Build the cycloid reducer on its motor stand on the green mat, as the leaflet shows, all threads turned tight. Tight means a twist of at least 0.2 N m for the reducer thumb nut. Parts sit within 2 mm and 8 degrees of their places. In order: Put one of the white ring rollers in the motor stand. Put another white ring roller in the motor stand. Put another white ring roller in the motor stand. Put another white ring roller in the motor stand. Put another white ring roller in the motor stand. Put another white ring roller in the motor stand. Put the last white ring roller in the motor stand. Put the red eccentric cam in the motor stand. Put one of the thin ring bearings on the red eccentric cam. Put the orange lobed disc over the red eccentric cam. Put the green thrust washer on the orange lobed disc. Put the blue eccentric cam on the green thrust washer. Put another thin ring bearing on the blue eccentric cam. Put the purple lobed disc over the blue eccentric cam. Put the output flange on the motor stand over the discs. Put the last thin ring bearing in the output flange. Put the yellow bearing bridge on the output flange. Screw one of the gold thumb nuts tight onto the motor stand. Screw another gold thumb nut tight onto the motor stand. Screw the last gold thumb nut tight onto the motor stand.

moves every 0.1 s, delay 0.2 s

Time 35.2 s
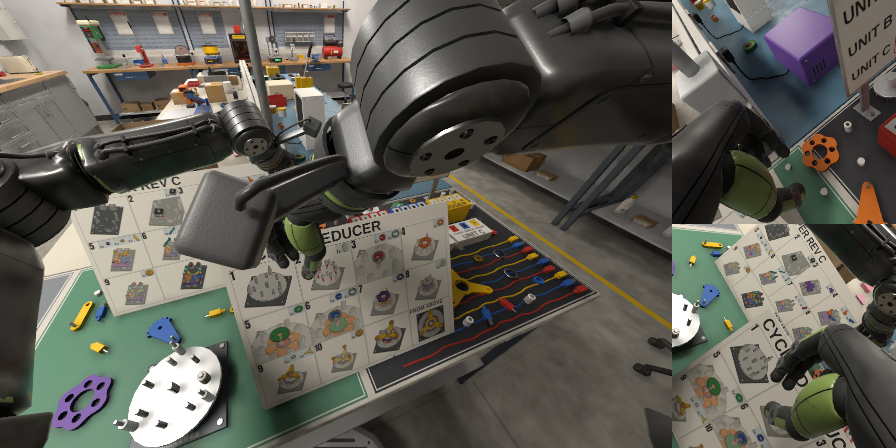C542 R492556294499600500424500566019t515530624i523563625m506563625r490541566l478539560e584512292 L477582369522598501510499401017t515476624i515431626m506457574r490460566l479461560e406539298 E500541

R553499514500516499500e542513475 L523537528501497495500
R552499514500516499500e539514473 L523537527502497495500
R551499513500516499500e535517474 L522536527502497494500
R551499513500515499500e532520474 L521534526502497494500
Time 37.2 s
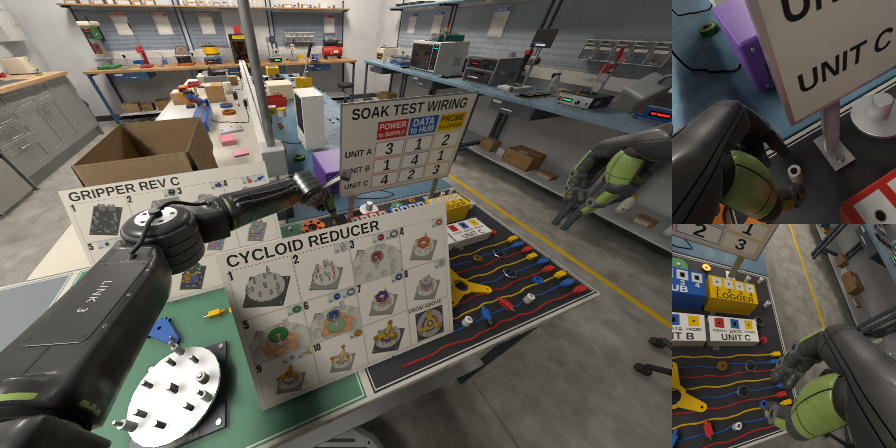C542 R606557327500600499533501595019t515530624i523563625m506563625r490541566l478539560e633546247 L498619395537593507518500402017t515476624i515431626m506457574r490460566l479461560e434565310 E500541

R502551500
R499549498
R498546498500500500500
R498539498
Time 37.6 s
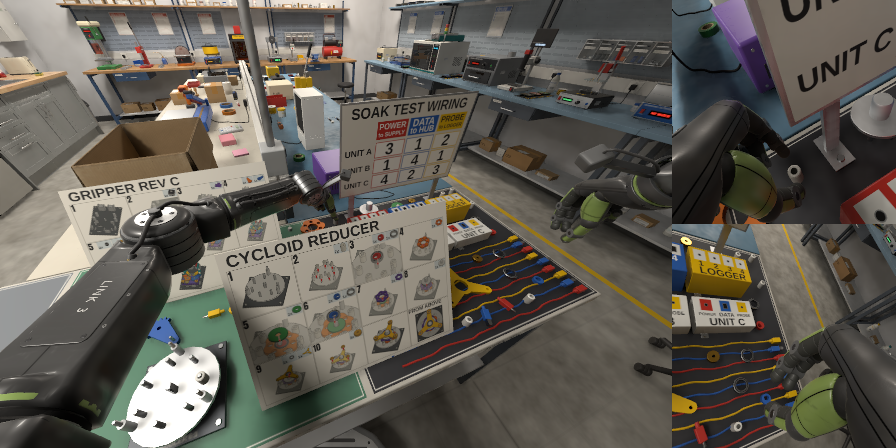C542 R611578328500600500538500593019t515530624i523563625m506563625r490541566l478539560e634552241 L498619395537593507518500402017t515476624i515431626m506457574r490460566l479461560e434565310 E500541

R499529499
R499515499
R499505499
hold
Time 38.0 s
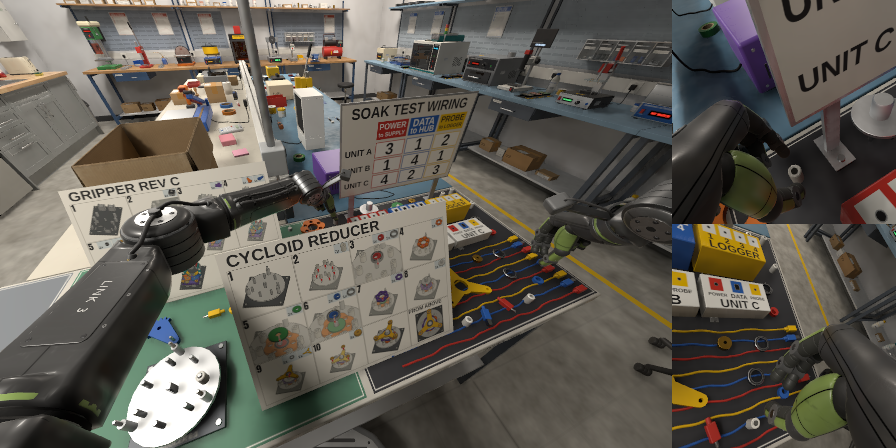C542 R611594328500600500538500593019t515530624i523563625m506563625r490541566l478539560e635556237 L498619395537593507518500402017t515476624i515431626m506457574r490460566l479461560e434565310 E500541

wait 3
R498498499 L499498499
R497497498 L498497498
hold
R498498499
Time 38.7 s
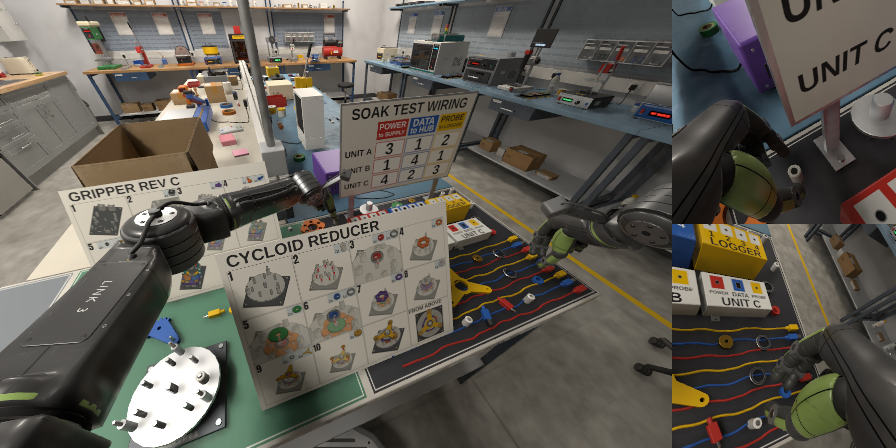C542 R611594328500600500538500593019t515530624i523563625m506563625r490541566l478539560e635556236 L498619395537593507518500402017t515476624i515431626m506457574r490460566l479461560e434565310 E500541

hold
hold
L500506502
L501514505
R499499499 L501517504
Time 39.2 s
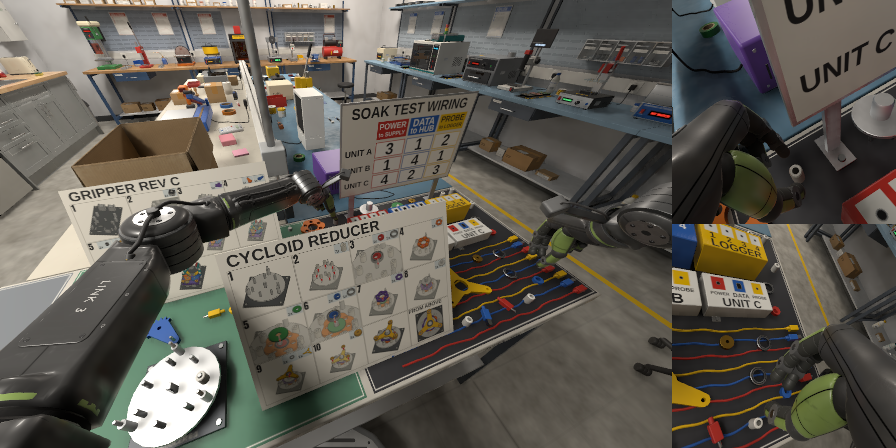C542 R610594328500600500538500593019t515530624i523563625m506563625r490541566l478539560e635556237 L498619395537593507518500402017t515476624i515431626m506457574r490460566l479461560e433564310 E500541

L500516501
L498512500
L498509499e505502501
L499504499
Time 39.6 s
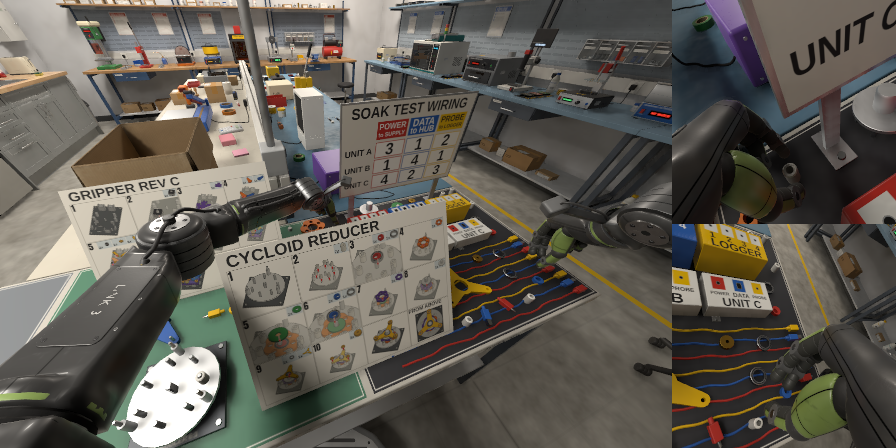C542 R610594328500600500538500593019t515530624i523563625m506563625r490541566l478539560e634556237 L499626397537593507518500402017t515476624i515431626m506457574r490460566l479461560e437569310 E500541

hold
hold
hold
L499500498
L499501498
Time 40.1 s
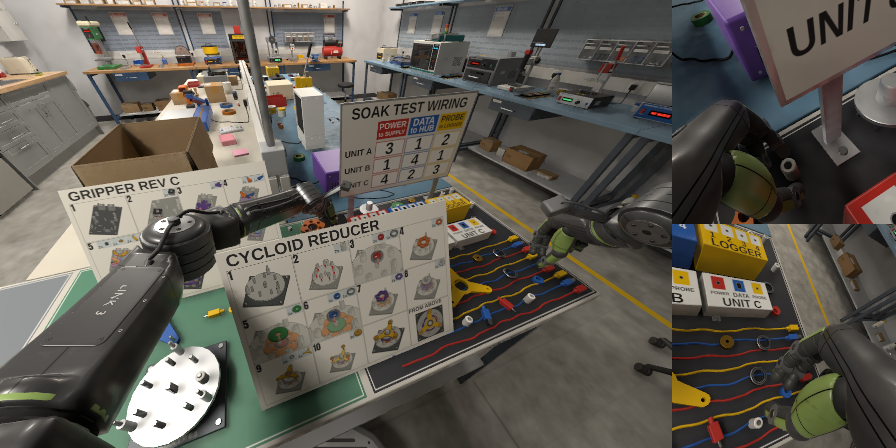C542 R610594328500600500538500593019t515530624i523563625m506563625r490541566l478539560e635556237 L499628397537593507518500402017t515476624i515431626m506457574r490460566l479461560e438569310 E500541

hold
hold
L499500499
L499501499
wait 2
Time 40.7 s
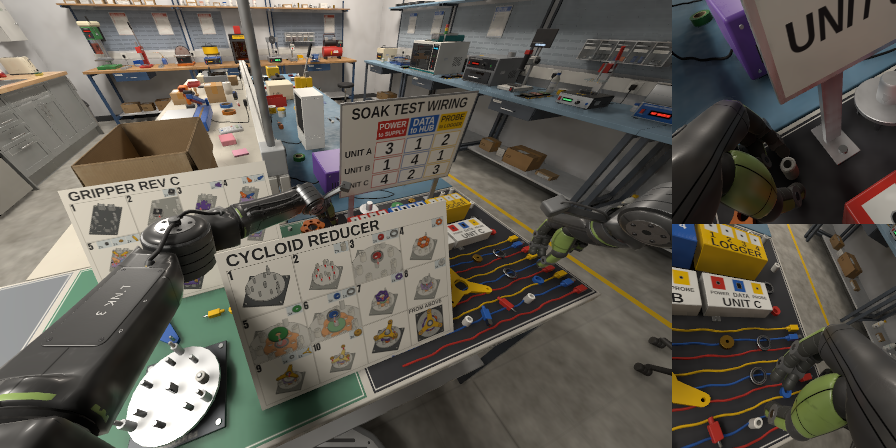C542 R610594328500600500538500593019t515530624i523563625m506563625r490541566l478539560e635556237 L499629397537593507518500402017t515476624i515431626m506457574r490460566l479461560e438569310 E500541

Lt500495500i500506500
L499500500
L499500500500500501500i501506500
Lt500495500i501506500
Li501506500
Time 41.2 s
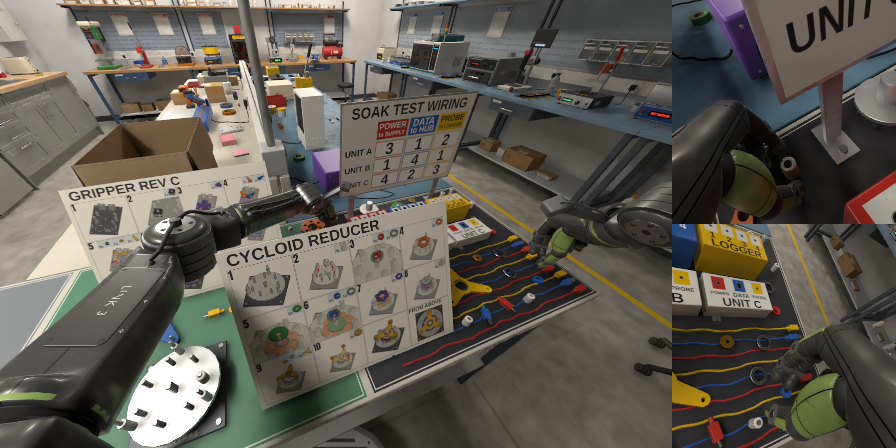C542 R610594329500600500538500593019t515530624i523563625m506563625r490541566l478539560e635556237 L499629397537593507518500402012t516473624i515436626m506457574r490460566l479461560e438569311 E500541

Lt499495500i500506500
Lt499495500i500506500
Lt499498499i500503499
Lt500493498i501506498m500500499r500500499l500500499
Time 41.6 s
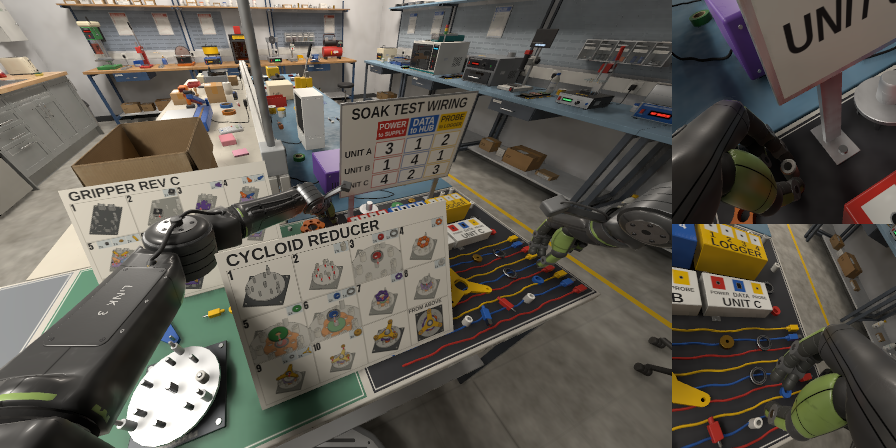C542 R610594329500600500538500593019t515530624i523563625m506563625r490541566l478539560e635556237 L499629397536593506518500402006t516470625i516441626m506457574r490460566l479461560e438569311 E500541

Lt500490497i502509496m500500497r500500497l501500497
hold
Lt500489497m500500497r500500497
Lm500500497r500500497l501500497
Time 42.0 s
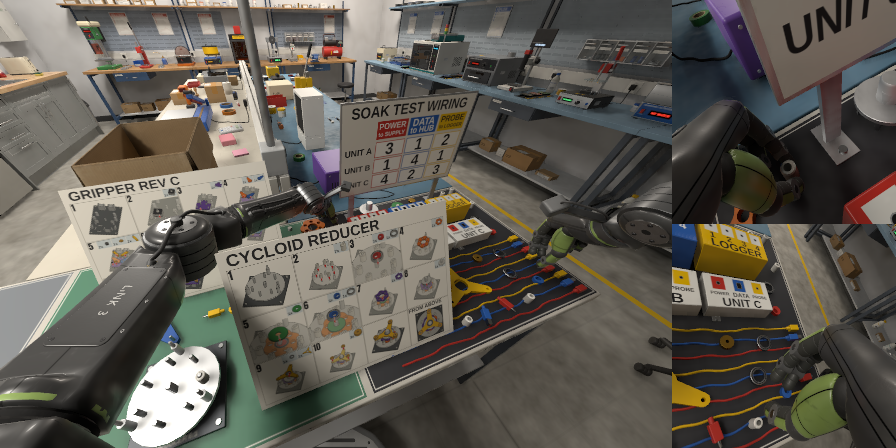C542 R610594329500600500538500593019t515530624i523563625m506563625r490541566l478539560e635556237 L499629397536593507518500402005t516470625i516444625m506457573r490460564l479461558e438569310 E500541

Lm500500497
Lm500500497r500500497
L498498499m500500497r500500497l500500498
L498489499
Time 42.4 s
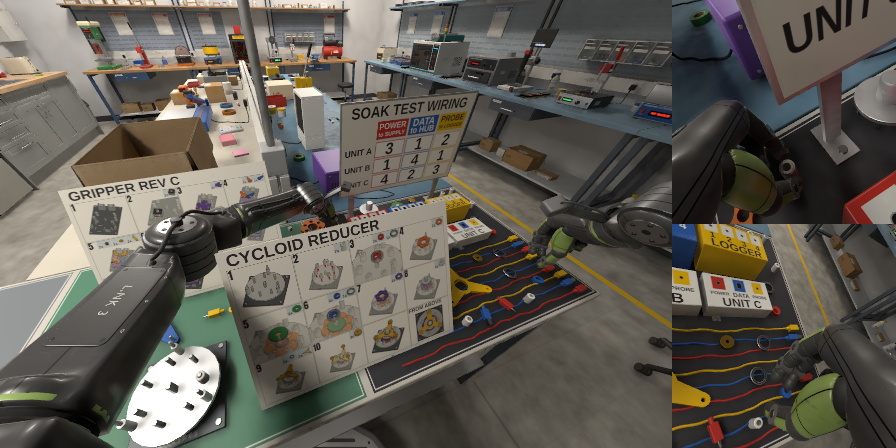C542 R610594328500600500538500593019t515530624i523563625m506563625r490541566l478539560e635556237 L499629397536593507518500402004t516469624i517443625m506456569r490460561l480461555e438569311 E500541

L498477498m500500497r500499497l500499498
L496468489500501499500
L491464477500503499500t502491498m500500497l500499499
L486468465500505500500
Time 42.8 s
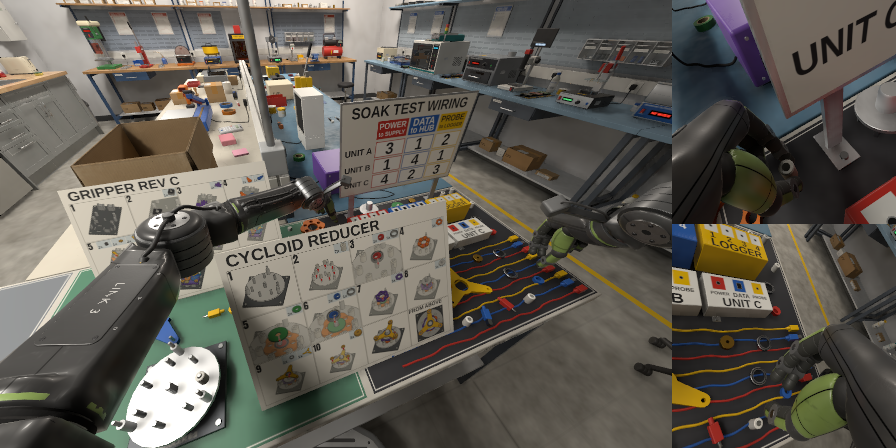C542 R610594328500600500538500593019t515530624i523563625m506563625r490541566l478539560e635556237 L498623396537593507518500402004t515469624i517443625m506456566r491460558l479460553e437567310 E500541

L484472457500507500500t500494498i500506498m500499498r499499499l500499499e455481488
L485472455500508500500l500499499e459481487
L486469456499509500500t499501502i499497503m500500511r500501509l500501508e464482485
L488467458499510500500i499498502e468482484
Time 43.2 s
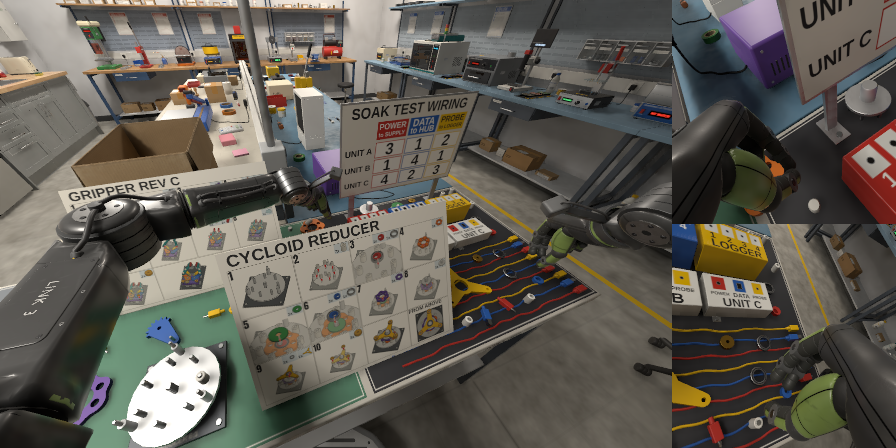C542 R610594328500600500538500593019t515530624i523563625m506563625r490541566l478539560e635556237 L493610381537593505510501400000t516462623i517450623m506456563r490459557l479459552e420559307 E500541

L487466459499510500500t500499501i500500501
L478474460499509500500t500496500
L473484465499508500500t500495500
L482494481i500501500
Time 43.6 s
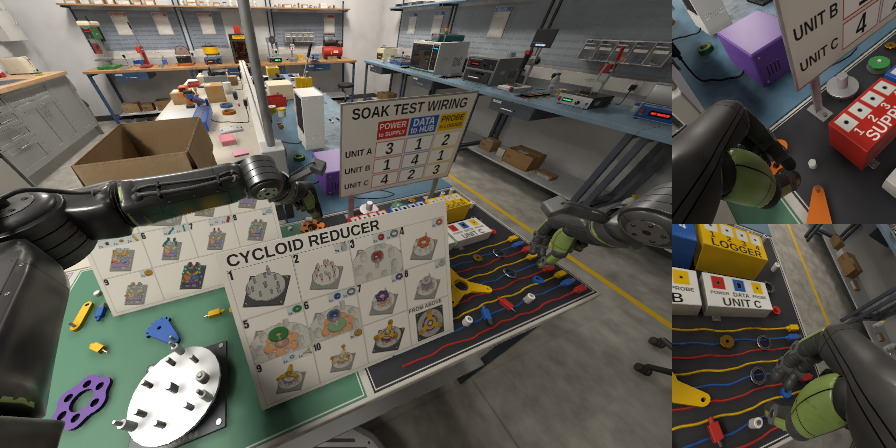C542 R610594328500600500538500593019t515530624i523563625m506563625r490541566l478539560e635556237 L487596363537593499496501400000t515462624i517448625m506456574r490460566l479461560e404551300 E500541

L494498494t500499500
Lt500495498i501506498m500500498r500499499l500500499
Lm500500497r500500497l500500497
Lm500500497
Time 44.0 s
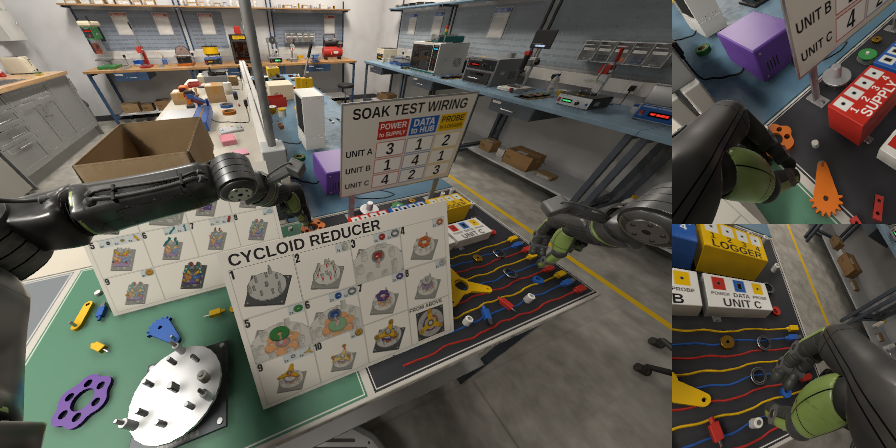C542 R611594329500600500538500593019t515530624i523563625m506563625r490541566l478539560e635556237 L482594356537593497491500400000t515460625i516447626m506456574r490460566l479460560e396550294 E500541

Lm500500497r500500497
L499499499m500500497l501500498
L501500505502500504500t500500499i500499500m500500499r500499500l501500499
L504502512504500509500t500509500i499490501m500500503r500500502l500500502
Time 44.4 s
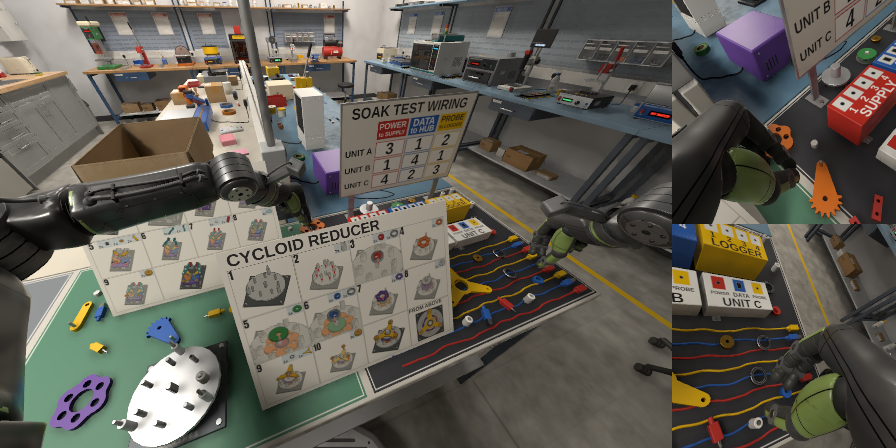C542 R610594329500600500538500593019t515530624i523563625m506563625r490541566l478539560e635556237 L482594356537593496491500400000t515460624i517449625m506456571r490460562l478460557e395550293 E500541

L508503517505500513500t500515500i498484500m500500505
L509504521507500516500i498485500
L509505523508500517500r500500502l500500502
L507507524508501517500t500503500
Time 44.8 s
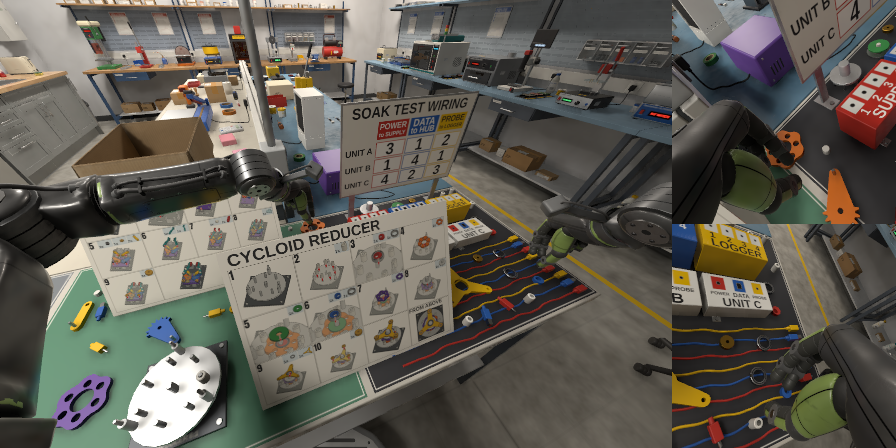C542 R611594329500600500538500593019t515530624i523563625m506563625r490541566l478539560e635556237 L484595363523597502491504401008t515470624i516438626m506456573r491460564l478461558e402548298 E500541

L502511526507501517500i500499500
L497515529507501517500e530498512
L493519531508501516500
L491522532508501516500
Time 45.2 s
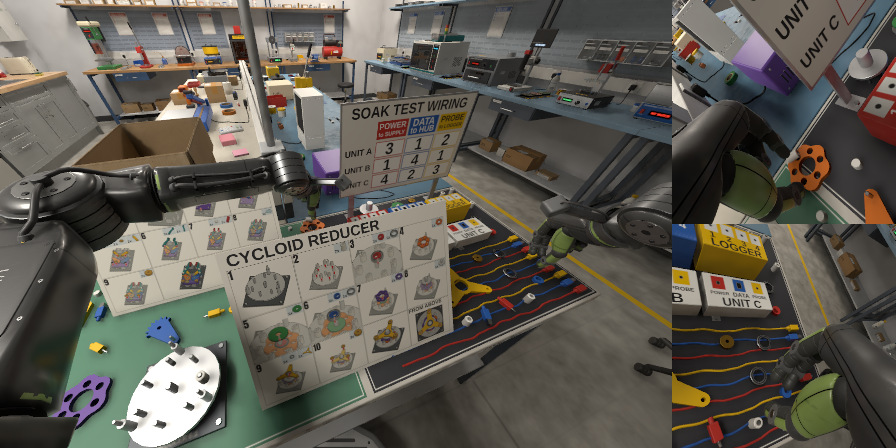C542 R610594328500600500538500593019t515530624i523563625m506563625r490541566l478539560e635556237 L485600375497599512487512402016t515475624i515432625m506456574r491460566l478461560e415547305 E500541

L490523530508501516500
L490521528507501514500
L492517522506501511500
L494512515504501508500
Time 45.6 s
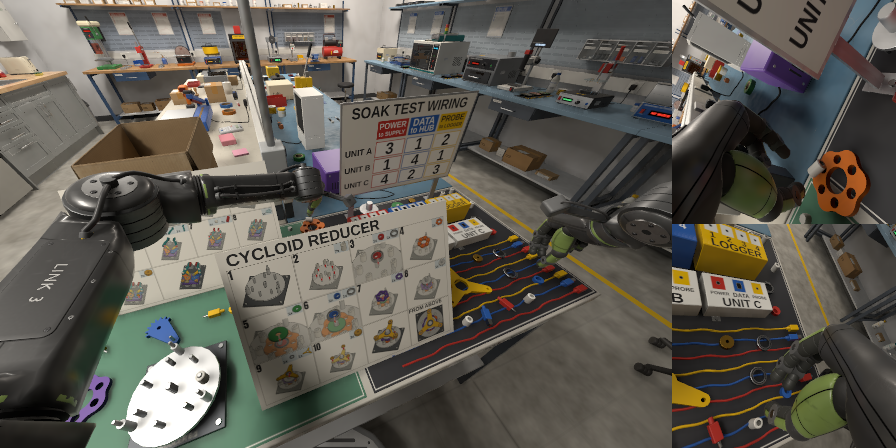C542 R610594328500600500538500593019t515530624i523563625m506563625r490541566l478539560e635556237 L480609389473594523482518403016t515475624i515432625m506456574r491460566l478461560e427550309 E500541

L496506506
L498501501
L499499499501500500500
hold
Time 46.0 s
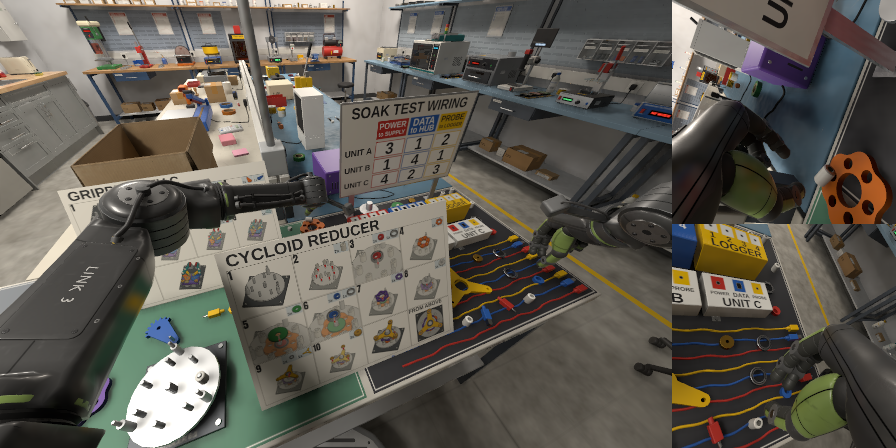C542 R610594328500600500538500593019t515530624i523563625m506563625r490541566l478539560e635556237 L478614395465590527479520404016t515475624i515432625m506456574r491460566l478461560e433554311 E500541

hold
L499504501497500500500
L499509502493500501500
L499511502491499502500
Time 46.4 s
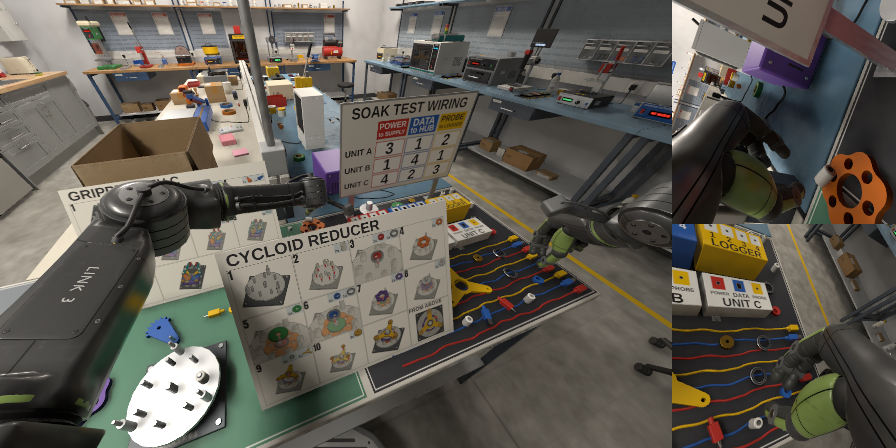C542 R610594328500600500538500593019t515530624i523563625m506563625r490541566l478539560e635556237 L478614395464589527479520404016t515475624i515432625m506456574r491460566l478461560e433554311 E500541

L499512502491499502500
L499516502493499501500e517509501
L498519501495499501500e515510500
L498517500
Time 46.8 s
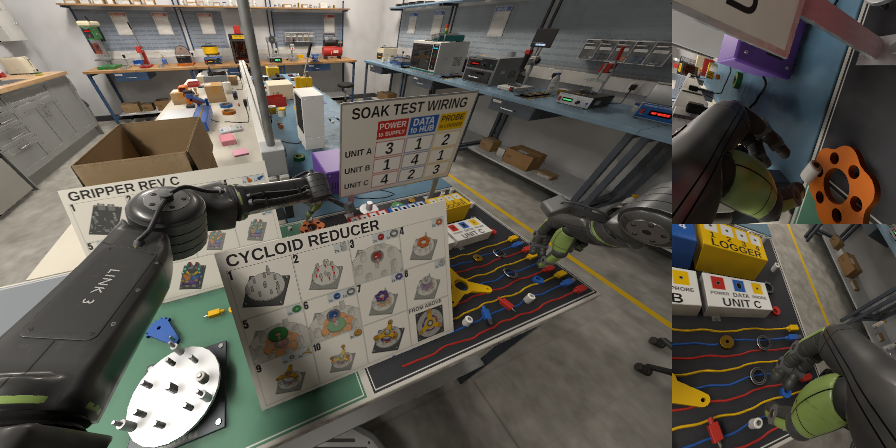C542 R610594328500600500538500593019t515530624i523563625m506563625r490541566l478539560e635556237 L478620396462591515479507402016t515475624i515432625m506456574r491460566l478461560e439557311 E500541

L499512499
L499505499
hold
hold
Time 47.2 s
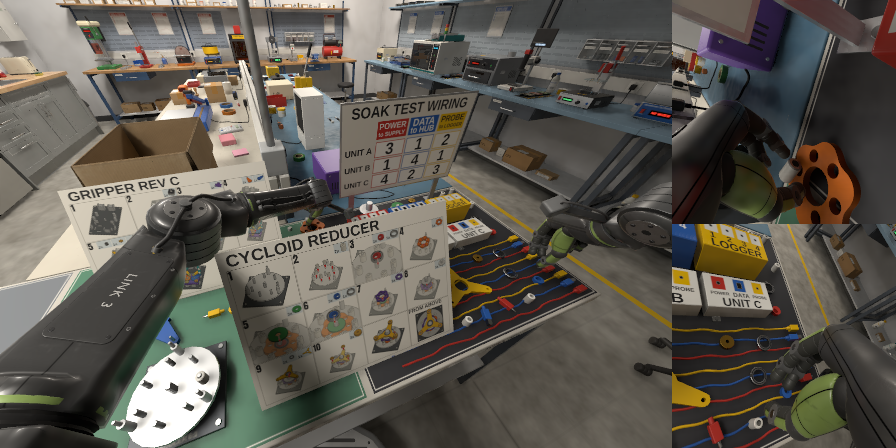C542 R610594328500600500538500593019t515530624i523563625m506563625r490541566l478539560e635556237 L478627397461591511480504402016t515475624i515432625m506456574r491460566l478461560e443561311 E500541

hold
Lt500495500i500505500
hold
Li500505500
Lt500496500i500506500
Lt500496500i501506500
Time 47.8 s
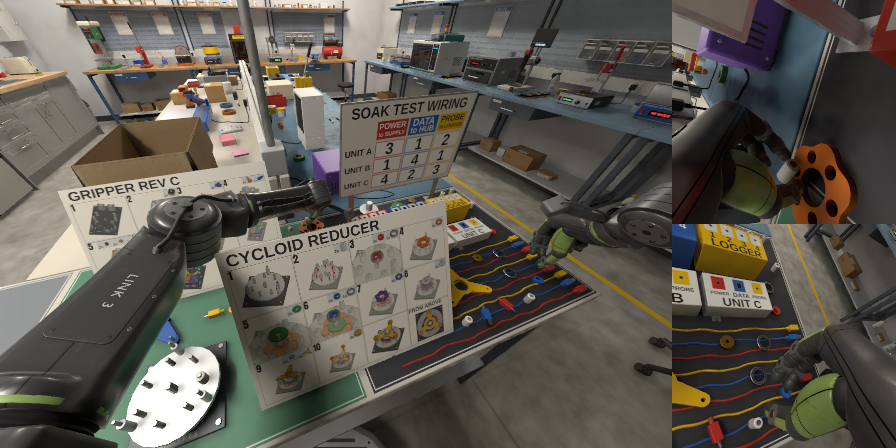C542 R610594328500600500538500593019t515530624i523563625m506563625r490541566l478539560e635556237 L478627397461591511480504402010t515471624i515436626m506456574r491460566l478461560e443561312 E500541

Li501506500
Lt500496500
Lt500497499i500505498
Lt501492498i501509497m500500497r500500498l501500498
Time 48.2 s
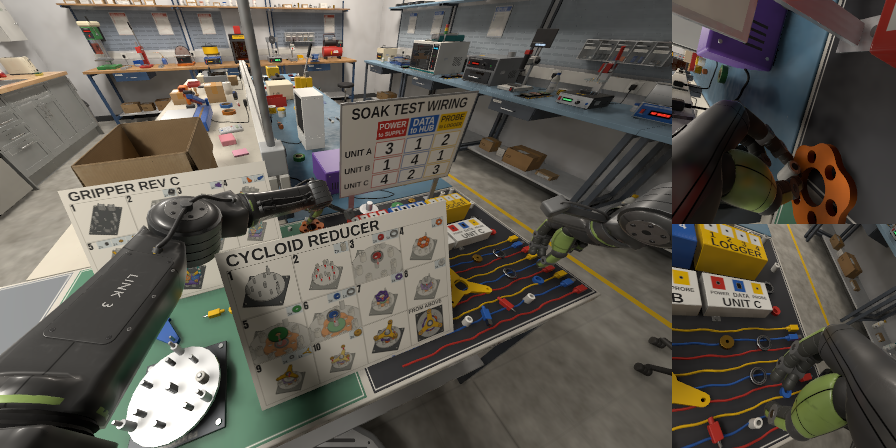C542 R610594328500600500538500593019t515530624i523563625m506563625r490541566l478539560e635556237 L478627397461591511480504402005t515468625i516441626m506456574r491460566l478461560e443561312 E500541

Lt501492497r500500497
Lt501490497i501509497m500500497l501500497
Lm500500497r500500497
Lm500500497r500500497l500500498
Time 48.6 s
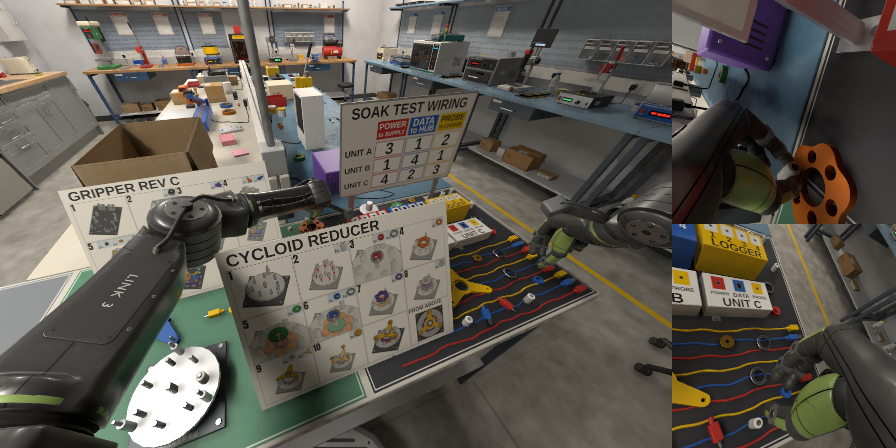C542 R610594328500600500538500593019t515530624i523563625m506563625r490541566l478539560e635556237 L478627397461591511480504402004t515468624i516442626m507456572r491460564l479461558e443561311 E500541

Lm500500497l500500498
Lm500500497r499500497l500500498
L499497498
L499495498m500500497r500499497l500499498
L499491498
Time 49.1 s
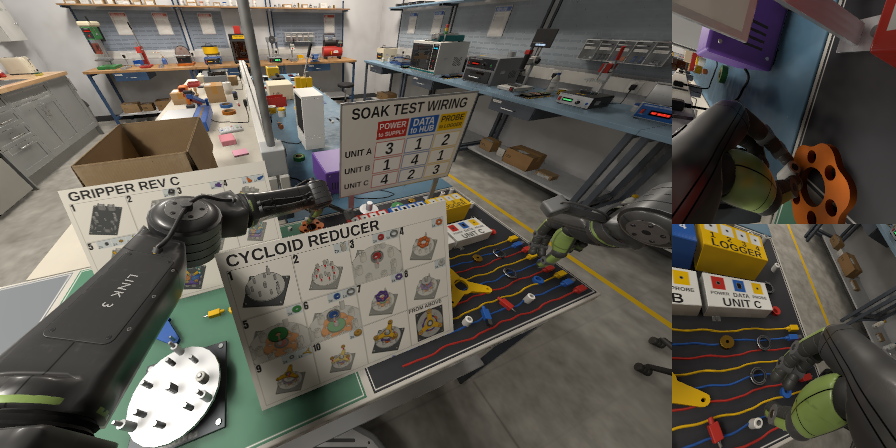C542 R610594328500600500538500593019t515530624i523563625m506563625r490541566l478539560e635556237 L478627397461591511480504402004t515467624i516442626m507456568r490460560l479460555e443561311 E500541

L500489495t501491498m500500497r500499498l500499498
L501489493
L501489490
L501490489m500499498r500499499l500499498
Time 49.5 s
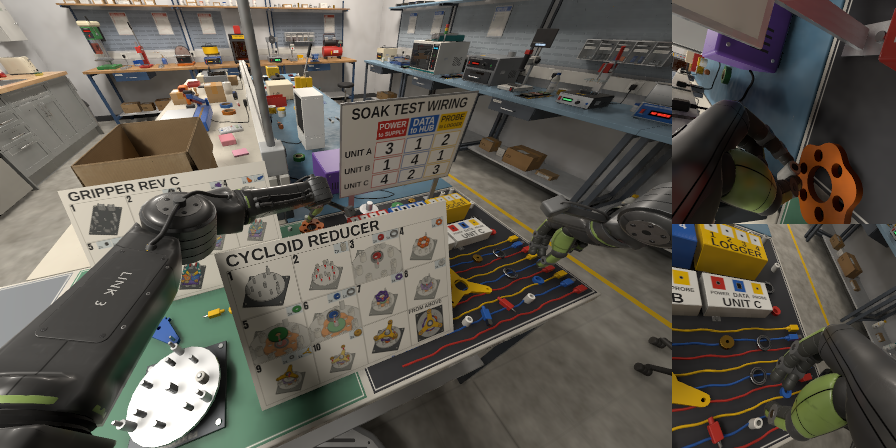C542 R610594328500600500538500593019t515530624i523563625m506563625r490541566l478539560e635556237 L478624396461591512480504402004t515468624i516442626m507455565r490459557l478459553e442559311 E500541

L501491490
L500493492
Lr499498499
hold
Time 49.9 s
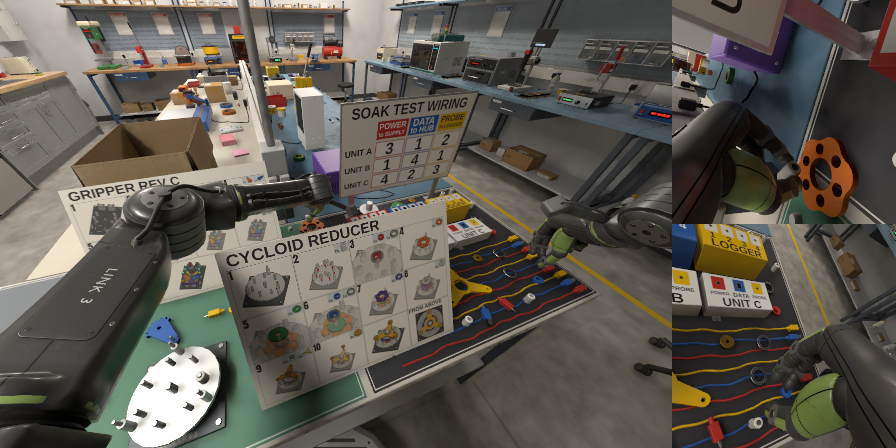C542 R610594328500600500538500593019t515530624i523563625m506563625r490541566l478539560e635556237 L479620392461591512480504402004t515468624i516442626m507455563r490458556l478458551e438556311 E500541

hold
L501492488499500496500
L501484476498500491500e477486497
L500476466497499487500e467480493
